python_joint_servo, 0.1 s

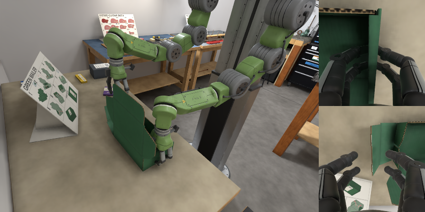R joints 1 5 46 59 124 144 29, 550 -206 164, 0 1 -100, -5 100 1, 52, tips 18 -34 146, 18 34 147, -18 34 147, -18 -34 147. L joints -9 4 41 44 34 -106 -44, 534 127 22, 0 0 -100, -5 100 0, 3, tips 19 9 143, 18 -9 143, -18 -9 143, -18 9 143. Torso joints 799. Base. Camera 869 490 611, -54 -63 -56, -80 59 9
right.servo_j([0.020, 0.095, 0.809, 1.029, 2.156, 2.511, 0.512])
right.gripper.move(0.052)
right.move_thumb(0.018, -0.034, 0.146)
right.move_index(0.018, 0.034, 0.147)
right.move_middle(-0.018, 0.034, 0.147)
right.move_ring(-0.018, -0.034, 0.147)
left.servo_j([-0.156, 0.065, 0.708, 0.762, 0.589, -1.858, -0.772])
left.gripper.move(0.003)
left.move_thumb(0.019, 0.009, 0.143)
left.move_index(0.018, -0.009, 0.143)
left.move_middle(-0.018, -0.009, 0.143)
left.move_ring(-0.018, 0.009, 0.143)
torso.move(0.799)
base.move(0.000, 0.000, 0.000)

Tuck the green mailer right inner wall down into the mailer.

right.servo_j([0.108, 0.133, 0.729, 1.020, 2.220, 2.416, 0.495])
right.move_ring(-0.018, -0.033, 0.147)
left.servo_j([-0.154, 0.065, 0.705, 0.761, 0.589, -1.853, -0.776])
left.gripper.move(0.000)
left.move_thumb(0.019, -0.014, 0.128)
left.move_index(0.018, 0.023, 0.122)
left.move_middle(-0.018, 0.023, 0.122)
left.move_ring(-0.018, -0.026, 0.118)
